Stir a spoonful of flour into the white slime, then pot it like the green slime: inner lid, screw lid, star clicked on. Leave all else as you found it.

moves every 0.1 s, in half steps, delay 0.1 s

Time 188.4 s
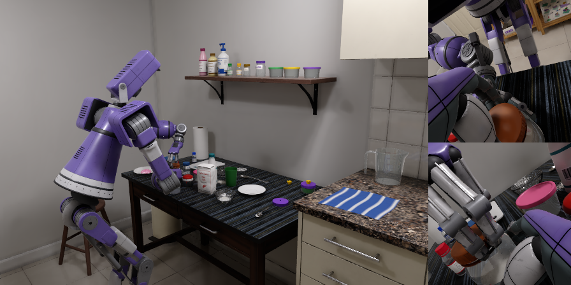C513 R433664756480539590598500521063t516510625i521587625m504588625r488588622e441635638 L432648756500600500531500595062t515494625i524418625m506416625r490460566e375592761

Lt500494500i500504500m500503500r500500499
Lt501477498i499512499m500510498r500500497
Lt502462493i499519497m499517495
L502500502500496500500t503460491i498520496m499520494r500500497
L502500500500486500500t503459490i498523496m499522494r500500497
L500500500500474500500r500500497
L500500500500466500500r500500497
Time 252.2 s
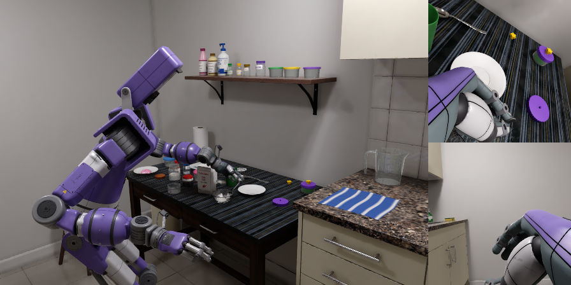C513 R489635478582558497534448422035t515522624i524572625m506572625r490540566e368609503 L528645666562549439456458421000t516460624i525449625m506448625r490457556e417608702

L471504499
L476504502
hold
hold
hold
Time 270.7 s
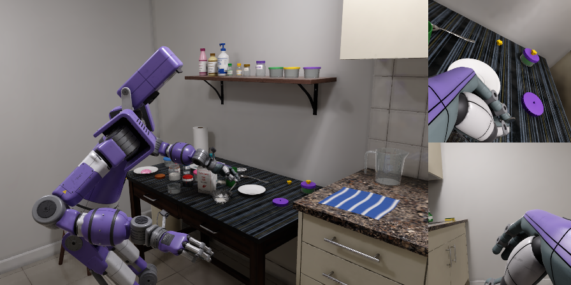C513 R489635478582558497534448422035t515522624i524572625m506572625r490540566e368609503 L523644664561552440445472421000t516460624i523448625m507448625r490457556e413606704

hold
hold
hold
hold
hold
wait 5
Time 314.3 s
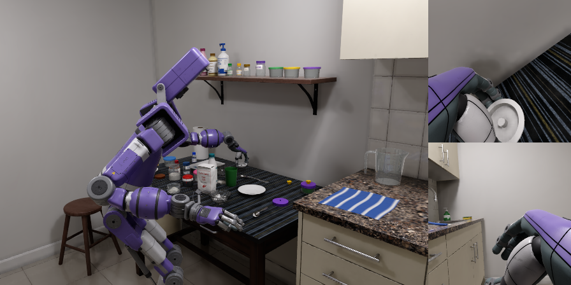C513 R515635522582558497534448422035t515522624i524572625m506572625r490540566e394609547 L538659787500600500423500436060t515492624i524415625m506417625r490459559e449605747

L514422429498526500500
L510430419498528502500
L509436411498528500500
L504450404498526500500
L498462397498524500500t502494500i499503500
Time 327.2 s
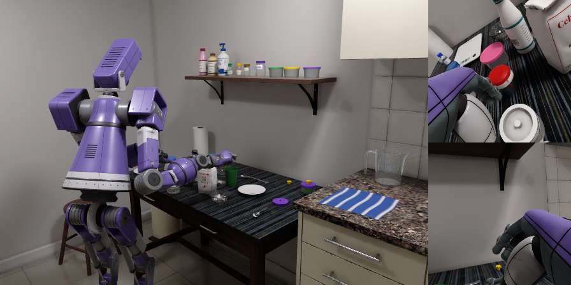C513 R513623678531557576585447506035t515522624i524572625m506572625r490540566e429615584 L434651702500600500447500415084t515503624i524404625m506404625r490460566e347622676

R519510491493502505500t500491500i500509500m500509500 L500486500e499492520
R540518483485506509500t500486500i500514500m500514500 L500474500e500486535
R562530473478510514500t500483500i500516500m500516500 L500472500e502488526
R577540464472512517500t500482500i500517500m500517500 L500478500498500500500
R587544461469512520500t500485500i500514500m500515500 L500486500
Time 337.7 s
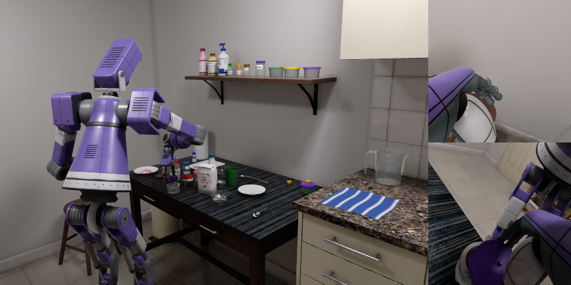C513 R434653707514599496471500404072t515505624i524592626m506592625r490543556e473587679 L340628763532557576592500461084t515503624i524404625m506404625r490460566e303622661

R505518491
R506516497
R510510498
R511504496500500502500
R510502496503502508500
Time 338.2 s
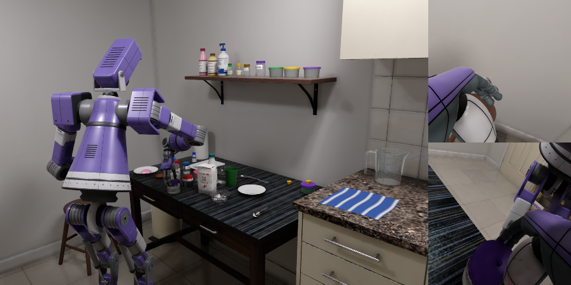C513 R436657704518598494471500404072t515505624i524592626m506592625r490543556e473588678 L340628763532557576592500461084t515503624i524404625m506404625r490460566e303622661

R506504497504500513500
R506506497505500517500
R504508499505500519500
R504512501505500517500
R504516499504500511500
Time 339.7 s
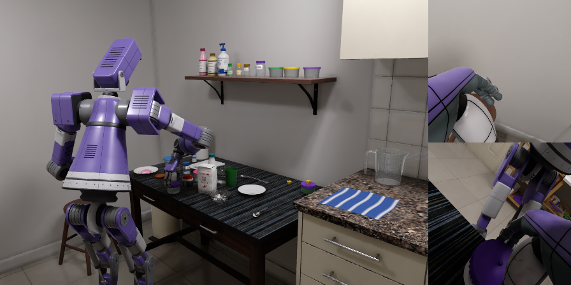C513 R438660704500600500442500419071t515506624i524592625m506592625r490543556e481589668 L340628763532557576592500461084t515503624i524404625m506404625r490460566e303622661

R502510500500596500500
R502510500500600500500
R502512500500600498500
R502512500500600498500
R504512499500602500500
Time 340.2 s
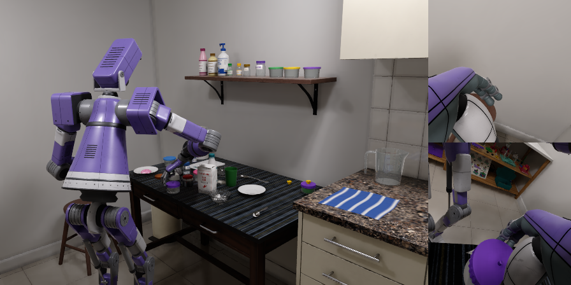C513 R437660704500600500400500494071t515506624i524592625m506592625r490543556e491588650 L339628763532557576592500461084t515503624i524404625m506404625r490460566e302622661

R504512499500600500500
R504510499500602498500
R502512498500600500500
R500512498500600500500
R500510498500600500500
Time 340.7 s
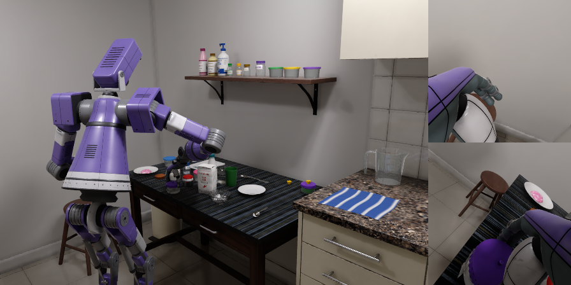C513 R438660704500600500436500577071t515506624i524592625m506592625r490543556e496584633 L339628763532557576592500461084t515503624i524404625m506404625r490460566e302622661

R500512500500600500500
R502512502500602498500
R504512499498604498500
R504512499498592498500
R502512498500578498500
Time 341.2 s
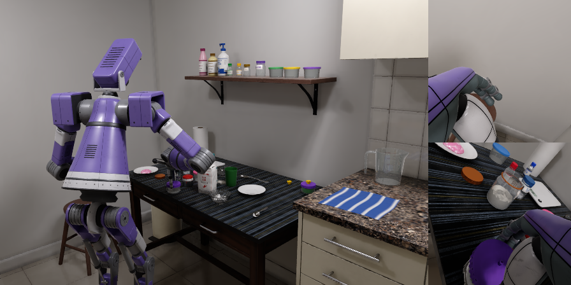C513 R437661704499600500522500598071t515506624i524592625m506592625r490543556e482604621 L339628763532557576592500461084t515503624i524404625m506404625r490460566e302622661

R502514498500562498500
R501514496498546500500
R501512496496528501500
hold
hold
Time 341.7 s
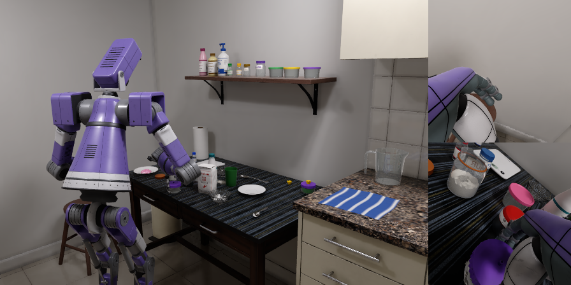C513 R438661704500600501560500580071t515506624i524592625m506592625r490543556e466617621 L339628763532557576592500461084t515503624i524404625m506404625r490460566e303622661

R500482498500498500500 Lt500503500i500497500m500497500
R498454502500490500500 Lt500504500i500496500m500496500
R499450508500470500500e543472513 Lm500496500
R498468511500450500500
R498478511500440500500
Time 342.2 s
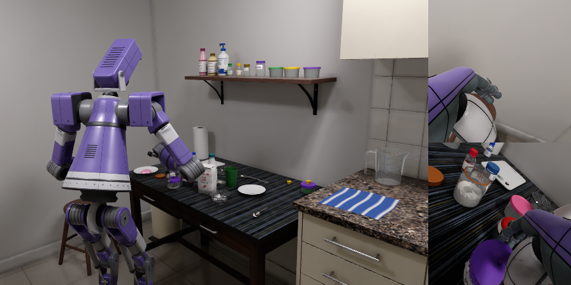C513 R438653705500600501546499589071t515506624i524592625m506592625r490543556e470614622 L340628763532557576592500461092t515507624i524400625m506400625r490460566e303622661

R498480511500438502500
R496480511500438502500
R496478511500438500500
R498480511500438500500
R498480511500438502500
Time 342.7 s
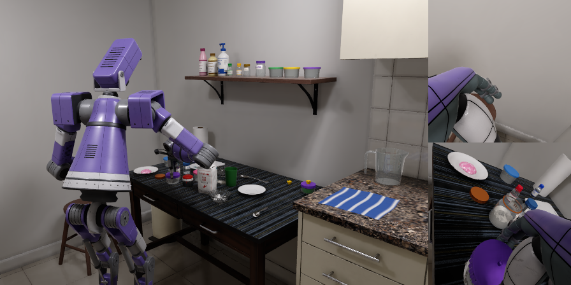C513 R436647708500600500490500599071t515506624i524592625m506592625r490543556e486600625 L340628763532557576592500461092t515507624i524400625m506400625r490460566e303622661

R498480511500438502500
R498480511500436502500 L504500497500502500500
R498480511500438502500 L518502489501508496500
R498478513500438500500 L535504480505518493500
R496480511500438500500 L555506468508528488500e479494471
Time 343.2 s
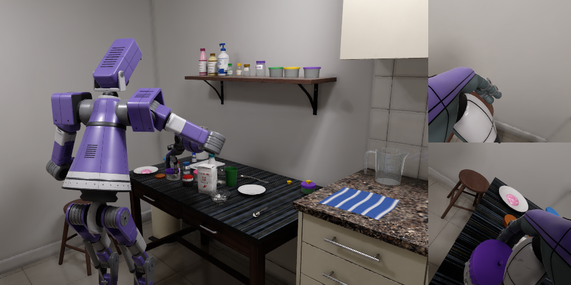C513 R436642711499600500436499577071t515506624i524592625m505592625r490543556e495586632 L343628761536556575590499457092t515507624i524400625m506400625r490460566e302622660

R496480511500438500500 L570508457510534486500e474492468
R496480511500438500500 L579508454509538484500e474490468
R496480511500436500500 L581508453509540484500e477490472
R496480511500436500500 L581508453509542484500e480490477
R495482509498438500500 L583510453509542484500e485494484
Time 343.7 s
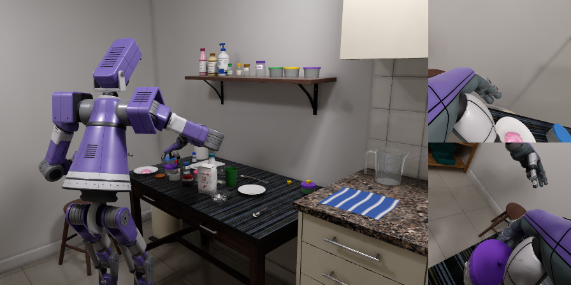C513 R435636714500600500404500529071t515506624i524592625m505592625r490543556e494585644 L364629749566543562571493430092t515507624i524400625m506400625r490460566e297620652

R498480511500438500500 L585510453511542482500e490496490
R498480511500438500500 L584510455511542484500e495498497
R498480511500438500500 L584508455509540484500e503500504
R496480511500438500500 L584508457509540484500
R496480511500438498500 L584508457511542484500
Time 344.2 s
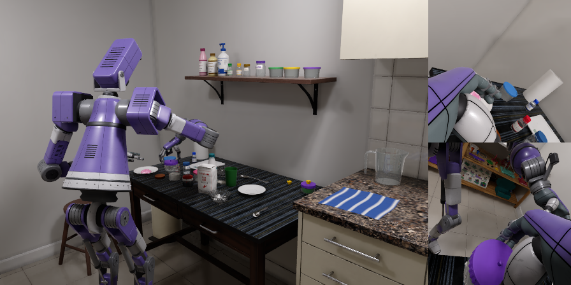C513 R434631716499600500405499470071t515506624i524592625m505592625r490543556e488586660 L388631735590526535538492408092t515507624i524400625m506400625r490460566e295620650

R496480511500438498500 L584510457511542484500
R498480511500438500500 L582508459509540484500
R498482511500440500500e477466555 L573508465508534486500
R496482511500442498500e483446554 L556506472507526491500
R498482511502446498500e484442547 L537504481505518493500
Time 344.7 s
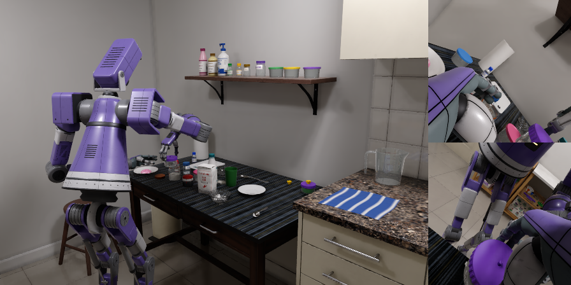C513 R433626719499600500437499422071t515506624i524592625m505592625r490543556e479582676 L410632723599511503503498400092t515507624i524400625m506400625r490460566e302623654

R497484507500458500500e488454535 L519502491503510495500
R499490504500472500500e492468524 L506500499
R500496502500486500500e496484511
R500498500500496500500t501536494m501481498
hold
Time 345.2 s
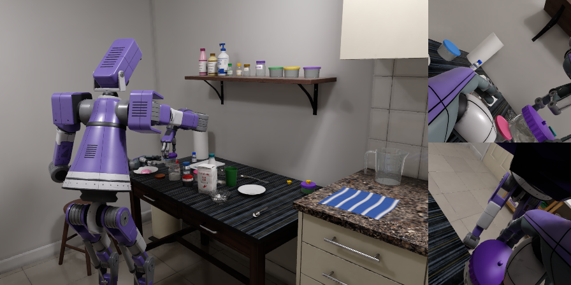C513 R433623721500600500462500407071t515506624i524592625m506592625r490543556e477571684 L414632721600508497496500400092t515507624i524400625m506400625r490460566e305623656

L500502500
hold
L514500500
L536498498
L557496498
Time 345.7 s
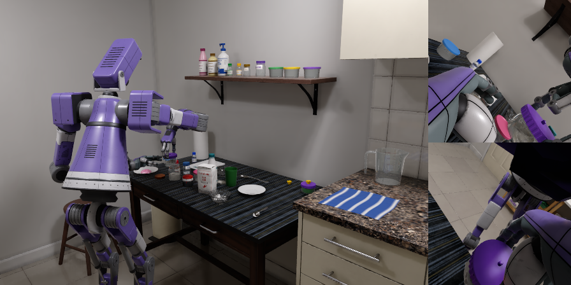C513 R433623721500600500462500407071t515506624i524592625m506592625r490543556e477571684 L416632721600508497497500400092t515507624i524400625m506400625r490460566e305624656

L567496499
L559496498
L546498498
L526500498
L510500500
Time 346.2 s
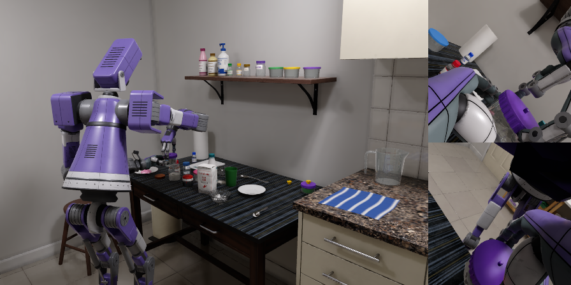C513 R433623721500600500462500407071t515506624i524592625m506592625r490543556e477571684 L431632720600508496496500400092t515507624i524400625m506400625r490460566e318627659

hold
L500500500
Li500501500m500501500
Lt500495500i500505500m500505500
Li500505500
Rt503536494i497480499 Lt500496500i500505500m500505500
Lt500496500i500505500m500505500
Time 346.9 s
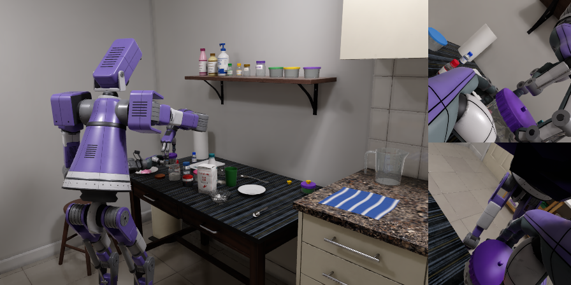C513 R433623721500600500462500407071t515506624i524592625m506592625r490543556e477571684 L431632720600508497497500400084t515503625i524404625m506403625r490460566e319627659

Lt500496500i500505500m500505500
Lt500496500i500505500m500505500
Lt500496500i500505500m500505500
Lt500496500i500505500m500505500
Lt500496500i500505500m500505500
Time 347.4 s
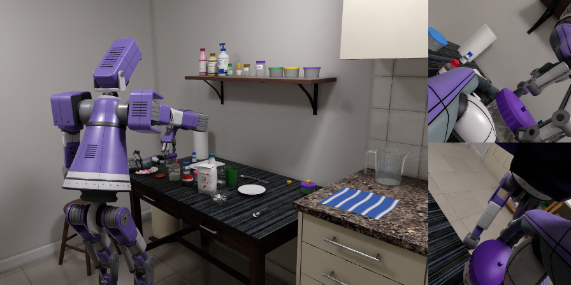C513 R433623721500600500462500407071t515505624i524592625m506591625r490543556e477571684 L431632720600508497497500400071t515497625i523412625m506411625r490460566e319627659

Lt500496500i500499500m500505500
Lt500499500i500501500m500501500
Lt501484500i500509500m500507499r500500498
Lt502468496i499517499m500515497r500500497
Lt503459492i499521498m500520495
Lr500500497
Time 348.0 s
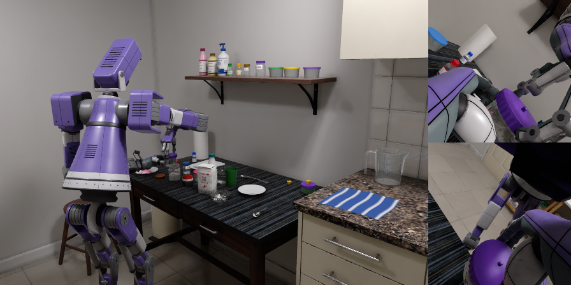C513 R433623721500600500462500407071t515505624i524592625m506591625r490543556e477571684 L431632720600508497497500400063t515493625i524414625m506414625r490460564e319627659

Lt503460491i498523497m499522495r500500497
hold
Lr500500497
hold
R500500500500512500500t504549488i498474499m501475496e508490497
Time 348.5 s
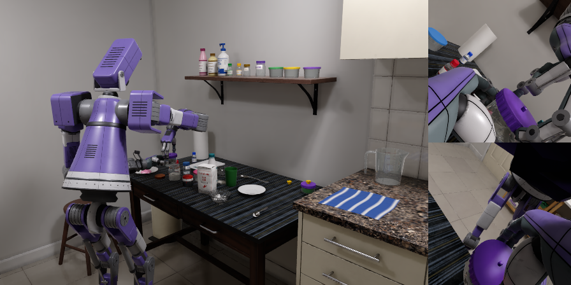C513 R433623721500600500462500407071t515505624i524592625m506591625r490543556e476571684 L431632720600508497497500400063t515492625i523414625m506415625r490460559e319627659

R500500500500530500500t504552486i497472498m500473495e518482489 Lr500499498
R500500500500548500500i497472498
R500500500502562500500t504552485
R500500500502576500500 Lm500521495r500499499
R500500500500590500500
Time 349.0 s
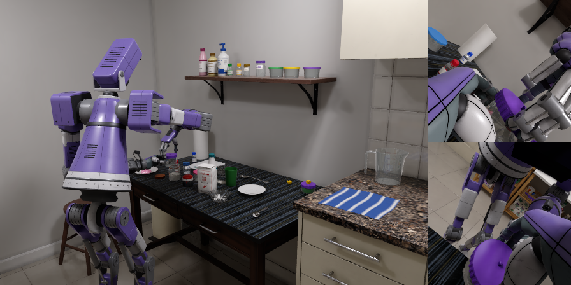C513 R433623721501600500429501430070t515506624i524592625m506591625r490543556e482570679 L431632720600508496496500400063t515492625i523414625m506415625r490459557e319627659

R500500500500598502500
R500500500500602502500 Lt502460491r500499499
R500500500500600502500
R500500502500598502500
R498500502500596502500e530480440
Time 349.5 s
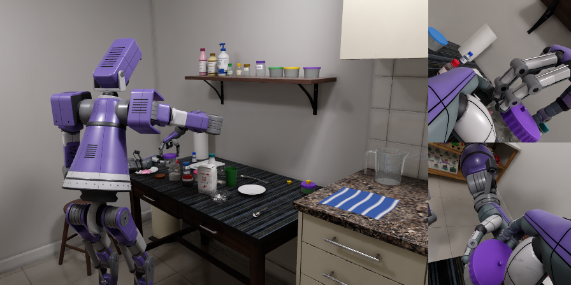C513 R433623720501600500401501514070t515506624i524592625m506591625r490543556e494570660 L431632720600508496496500400063t515492625i523414625m506414625r490457556e319627659

R498500502500592500500
R498500502500588500500
R500500500502584502500e506496479
R500500500502586502500
R500500502500592500500
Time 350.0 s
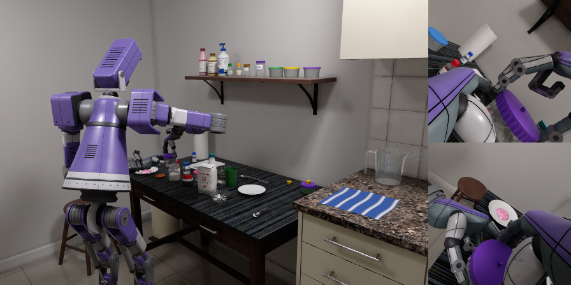C513 R433623720500600500443500582070t515506624i524591625m506591625r490543556e500567649 L431632721600508496496500400063t515492624i523414625m506414625r490457556e319627659

R501500504500598500500
R501502506502602500500
R501500504502598500500
R501500504500592498500e451544569
R503500504500580498500
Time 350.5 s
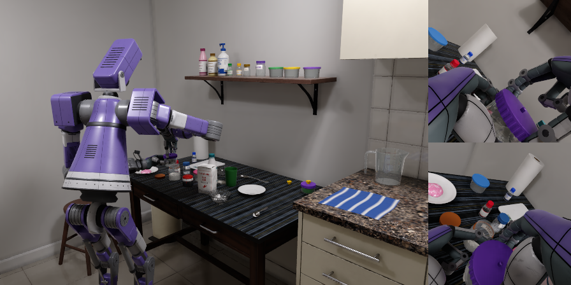C513 R433623720499600500528500596070t514505624i524591625m506591625r490543556e494577657 L431632721600508496496500400063t515492624i523414625m506414625r490457556e319627659

R503500504500564498500t506553485
R502502502498546498500
R502500502500528498500
hold
hold
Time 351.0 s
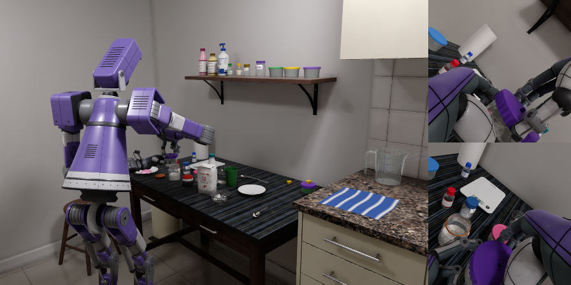C513 R433623721499600501566500575070t514505624i524590626m506591625r490543556e484585668 L431632721600508496496500400063t515492624i523414625m506414625r490457556e320627659

R500500500500500500500
hold
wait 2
Rt507549488i497475498m501476496
Rt503523498i499489500m501489499
R502500502497502496500t499500500i500501500m500500501
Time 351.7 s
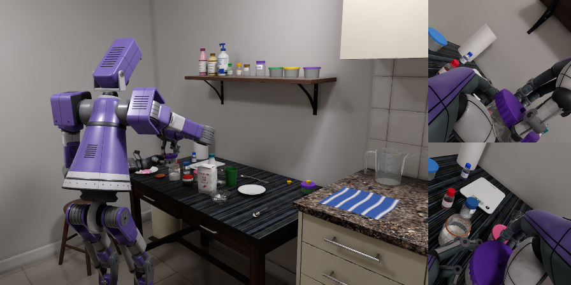C513 R432623721499600502566500575070t514505624i524591626m506591625r490543556e484585668 L431631721600508496496500400063t515492624i523414625m506414625r490457556e319627659

Rt499499500m500501500 Lt501460491
R502502502t500499500i500502500m500502500
Rt501500500i500502500m500502500
Rt501499500i500504500m500504500
R500500500498500500500t502492499i500509500m500509500r500498504
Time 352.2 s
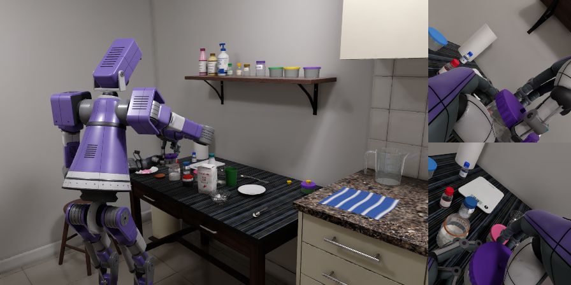C513 R433623721500600501567499574077t513500624i524593626m506593626r490543556e483585668 L431632720600508496496500400063t514492624i523414625m506414625r490457556e319627659

Rt502487499i500512499m500512500r500499505
Rt501491500r500499505
Rt500499500i500502499m501503499r500499506
Rt500504501i500498500m501498499r500499505
Rt500504501i500497501m500496500r500499504
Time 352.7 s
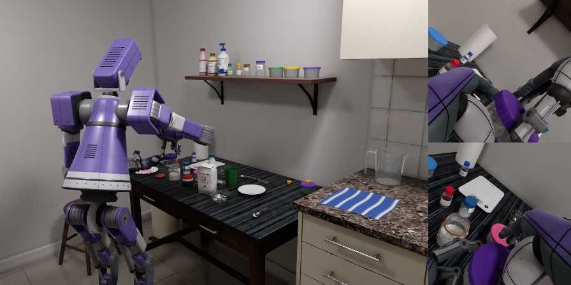C513 R433623721500600500567500574096t515489623i524605624m506605626r490541562e483585668 L431632720600508497497500400063t513492624i523415625m506414625r490457556e320627659

Rt500503501i500497501m500496500
R500498500 Lt504460491i499522497
Ri500498500m500499500
hold
R500500500500486500500
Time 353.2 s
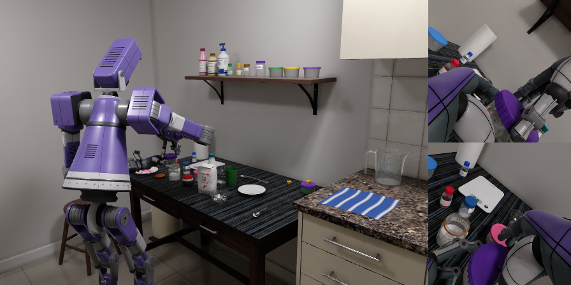C513 R433623721500600500567500574092t515493624i524600626m506600625r490540566e483585669 L431632720600508497497500400063t513492624i524415625m506415625r490457556e320627659

R500502500500464500500 Lt505459491
R502502500500440500500
R502502500500418500500
R500500500500408500500e555446432
R500500498500406502500
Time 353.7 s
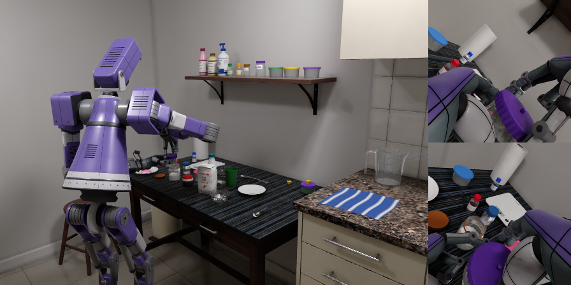C513 R433624721501600500530500596092t515493624i524600625m506601625r490540566e491579659 L431632720600508497496500400063t514493624i524415625m506415625r490457556e320627659

R500500498500406502500
R502500500500406502500
R500498502500410502500e514460489
R500498502498414502500 Lt505459491
R500500500498414502500
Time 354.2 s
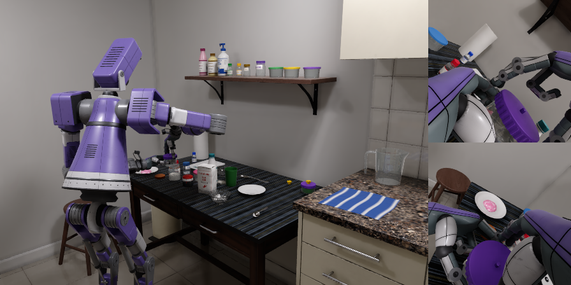C513 R433624721501600500446500584093t515493624i523601625m506600625r490540566e499567649 L431632720600508497497500400063t514493624i524415625m506415625r490457556e320627658

R500502500500414502500
R498502498500412500500
R498500500500408500500m501501500
R498498500500410500500
R498500500500428500500e473504553
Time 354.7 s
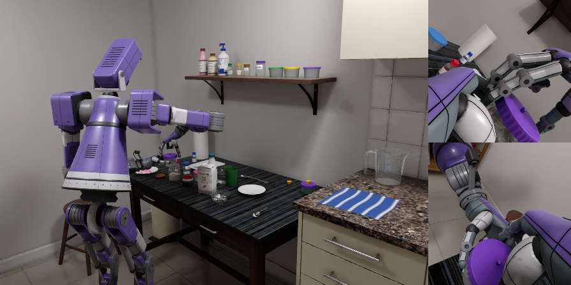C513 R433624721500600500401500517092t515493624i524600625m506600625r490540566e496567658 L431632720600508497497500400063t515493624i524415625m506415625r490457556e320627659

R500500500500448500500
R500500500500474500500
hold
R502500500500500498500
hold
